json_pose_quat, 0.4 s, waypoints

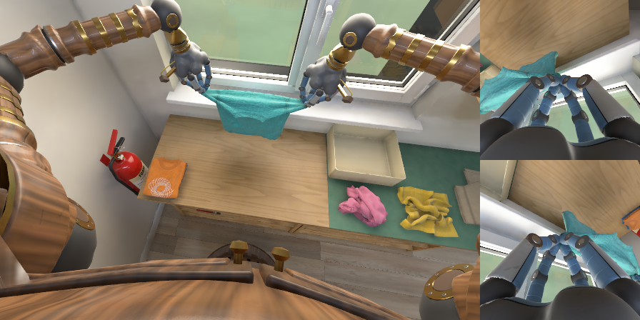R 716 -156 1271, 10 16 -98, 17 97 17, 5, tips 0 -12 180, 12 0 181, -1 12 181, -10 -3 179. L 719 261 1271, 10 -16 -98, -25 95 -18, 2, tips 0 11 180, 11 -3 180, 1 -11 181, -13 -1 180. Base. Camera 104 11 1879, 46 7 -88, 15 -99 0
{"right": {"position": [0.716, -0.156, 1.271], "rotation": [0.045, 0.090, 0.991, 0.083], "gripper": 0.005, "thumb": [0.000, -0.012, 0.180], "index": [0.012, 0.000, 0.181], "middle": [-0.001, 0.012, 0.181], "ring": [-0.010, -0.003, 0.179]}, "left": {"position": [0.719, 0.261, 1.271], "rotation": [0.041, -0.129, 0.987, -0.084], "gripper": 0.002, "thumb": [0.000, 0.011, 0.180], "index": [0.011, -0.003, 0.180], "middle": [0.001, -0.011, 0.181], "ring": [-0.013, -0.001, 0.180]}, "base": [0.000, 0.000, 0.000]}

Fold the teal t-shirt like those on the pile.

{"right": {"position": [0.716, -0.157, 1.271], "rotation": [0.047, 0.091, 0.991, 0.081], "gripper": 0.000, "thumb": [0.000, 0.015, 0.160], "index": [-0.030, 0.000, 0.148], "middle": [0.000, -0.030, 0.148], "ring": [0.027, 0.000, 0.149]}, "left": {"position": [0.719, 0.264, 1.270], "rotation": [0.043, -0.128, 0.987, -0.082], "gripper": 0.000, "thumb": [0.000, -0.017, 0.160], "index": [-0.029, 0.000, 0.149], "middle": [0.000, 0.029, 0.148], "ring": [0.027, 0.000, 0.150]}}
